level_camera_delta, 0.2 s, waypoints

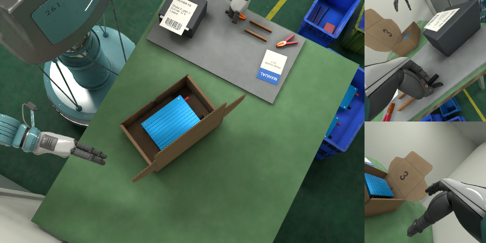R -258 1216 170, 55 82 -18, 78 -58 -25, 96, tips 15 -12 123, 21 105 124, 4 106 126. L 174 1381 658, 0 100 0, 47 0 88, 15, tips 15 -30 124, 21 -59 125, 4 -60 125. Base. Camera 1408, 0 98 21, 100 0 0

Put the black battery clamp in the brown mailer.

R500500500t500500500i500500500m500500500 L500500500500500500485t502484495i500510496m500504499 B500500500
